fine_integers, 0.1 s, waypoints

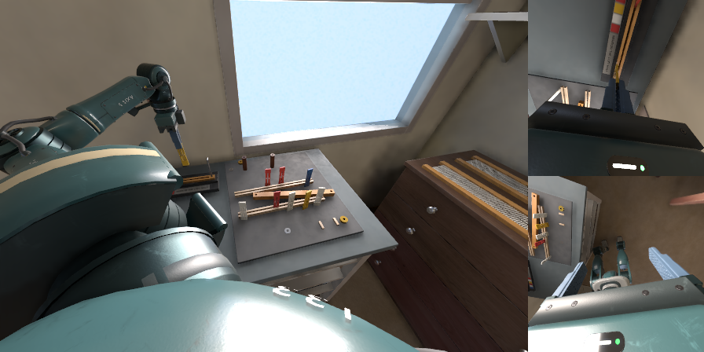R 390 -145 472, 0 0 -100, 0 -100 0, 110. L 229 650 220, -1 0 -100, 51 86 0, 3. Base. Head 47 42. Camera 86 61 548, 51 54 -67, 73 -68 0
39021,-14529,47248,-31411,3,0,11000,22875,64991,21994,-8255,-30228,26,332,0,0,0,8211,7338

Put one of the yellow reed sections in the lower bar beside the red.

39035,-14547,47252,-31412,6,1,11000,20681,66733,20639,-7246,-30531,-54,32,-2,-6,0,8092,7288
